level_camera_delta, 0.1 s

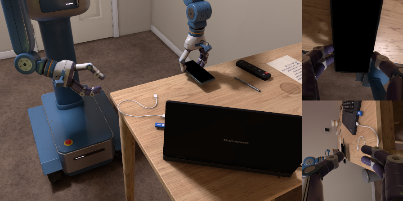R -165 595 813, 95 32 -3, -32 94 -14, 32, tips 0 -25 145, 12 24 146, -12 24 146. L 188 657 1029, 1 100 0, -85 1 -53, 69, tips 0 44 145, 12 -42 147, -12 -42 147. Camera 705, 2 63 77, 100 -3 0

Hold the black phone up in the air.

R500500500500500500501t500500500i500500500m500500500 L490497490497509497485t500472494i500523496m500524496
